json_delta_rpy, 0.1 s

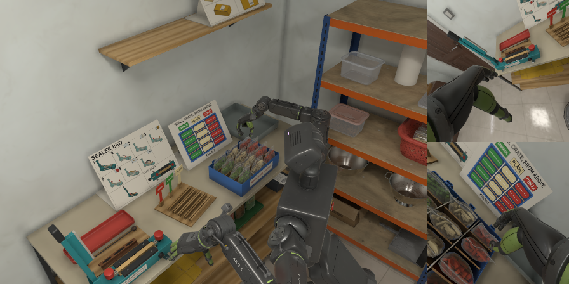R 431 -589 154, -8 2 -100, 99 -10 -8, 34, tips 15 22 124, 23 71 125, 7 71 125, -10 40 66, -21 39 59. L 308 358 345, 0 0 -100, -100 0 0, 96, tips 15 12 123, 21 -106 124, 4 -106 125, -13 -107 122, -28 -104 102. Base. Camera -59 1019 1361, 31 -74 -60, -93 -37 -4

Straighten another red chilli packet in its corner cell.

{"right": {"position": {"x": -0.4, "y": -0.2, "z": -10.9}, "grip": 0.35}}
